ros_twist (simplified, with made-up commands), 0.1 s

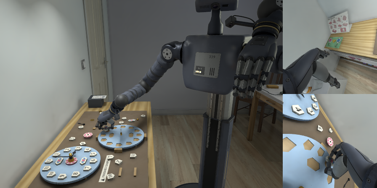R 394 -463 53, -21 -20 -96, 68 -74 0, 10, tips 18 29 107, 18 64 108, 6 45 62, -10 43 56, -22 42 51. L 476 268 456, 0 0 -100, -100 0 0, 96, tips 15 12 123, 21 -106 124, 4 -106 125, -12 -107 122, -28 -104 102. Base. Camera 1042 403 607, -71 -64 -30, -66 75 -2

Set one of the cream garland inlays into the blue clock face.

right_twist: {linear: {x: 0.033, y: 0.163, z: -0.013}, angular: {x: 0.01, y: -0.01, z: -0.16}}
right_gripper: {position: 0.000}
right_thumb: {thumb_x: 0.000, thumb_y: 0.000, thumb_z: 0.000}
right_index: {index_x: 0.000, index_y: 0.000, index_z: 0.000}
right_middle: {middle_x: 0.000, middle_y: 0.000, middle_z: 0.000}
right_ring: {ring_x: 0.000, ring_y: 0.000, ring_z: 0.000}
right_little: {little_x: 0.000, little_y: 0.000, little_z: 0.000}
left_twist: {linear: {x: 0.000, y: 0.000, z: 0.000}, angular: {x: 0.00, y: 0.00, z: 0.00}}
left_gripper: {position: 0.096}
left_thumb: {thumb_x: 0.000, thumb_y: 0.000, thumb_z: 0.000}
left_index: {index_x: 0.000, index_y: 0.000, index_z: 0.000}
left_middle: {middle_x: 0.000, middle_y: 0.000, middle_z: 0.000}
left_ring: {ring_x: 0.000, ring_y: 0.000, ring_z: 0.000}
left_little: {little_x: 0.000, little_y: 0.000, little_z: 0.000}
cmd_vel: {linear: {x: 0.000, y: 0.000}, angular: {z: 0.00}}
